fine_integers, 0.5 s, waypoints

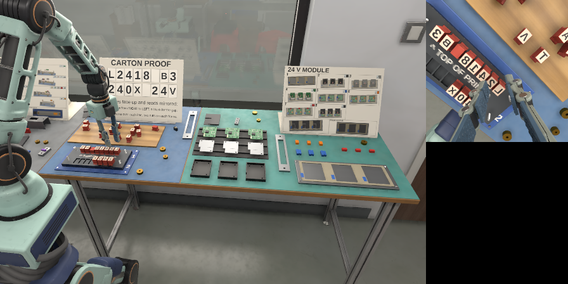R 444 -64 71, 0 0 -100, 87 -50 0, 31. Base. Camera -456 -591 746, 80 10 -59, 11 -99 -2
44365,-6445,7085,27185,15681,8,3125,0,0,0

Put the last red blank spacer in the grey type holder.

55219,-13481,6840,30981,4741,183,3127,-1,-12,0
